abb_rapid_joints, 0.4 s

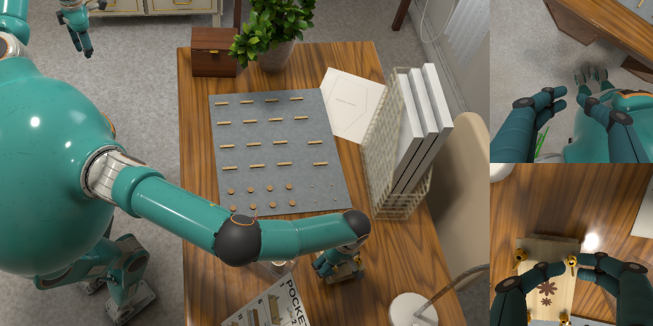R joints 59 114 -69 80 -61 63 -2, 363 -663 67, -1 -1 -100, -95 31 0, 14, tips 0 -16 130, 12 15 131, -12 15 131. L joints 132 74 -52 137 -43 100 -3, 253 149 321, 0 1 -100, -26 -97 0, 14, tips 0 16 146, 12 -14 147, -12 -14 147. Torso joints 396. Base. Camera -173 -789 1271, 42 35 -84, 70 -71 5
T_ROB_R: MoveAbsJ [59.2,113.8,-68.5,80.4,-60.9,63.0,-1.6], vmax, fine, tool0;
T_ROB_R: g_MoveTo 14.1;
T_ROB_R: Set_thumb [0.0,-16.3,129.6];
T_ROB_R: Set_index [11.5,14.9,131.1];
T_ROB_R: Set_middle [-11.5,15.0,131.2];
T_ROB_L: MoveAbsJ [132.4,74.0,-51.6,136.9,-42.8,99.7,-3.2], vmax, fine, tool0;
T_ROB_L: g_MoveTo 13.5;
T_ROB_L: Set_thumb [0.0,16.2,145.6];
T_ROB_L: Set_index [11.5,-14.4,146.6];
T_ROB_L: Set_middle [-11.5,-14.4,146.6];
Set_torso [395.7];
Set_base [0.0,0.0,0.0];

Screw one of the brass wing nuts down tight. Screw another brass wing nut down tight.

T_ROB_R: MoveAbsJ [63.2,117.5,-60.5,85.9,-64.1,72.7,-11.7], vmax, fine, tool0;
T_ROB_R: Set_thumb [0.0,-16.0,130.0];
T_ROB_R: Set_index [11.5,15.1,131.1];
T_ROB_R: Set_middle [-11.5,15.1,131.1];
T_ROB_L: MoveAbsJ [132.4,74.0,-51.6,136.8,-42.8,99.7,-3.3], vmax, fine, tool0;
T_ROB_L: g_MoveTo 14.2;
T_ROB_L: Set_thumb [0.0,17.1,145.8];
T_ROB_L: Set_index [11.5,-15.5,146.5];
T_ROB_L: Set_middle [-11.5,-15.5,146.5];
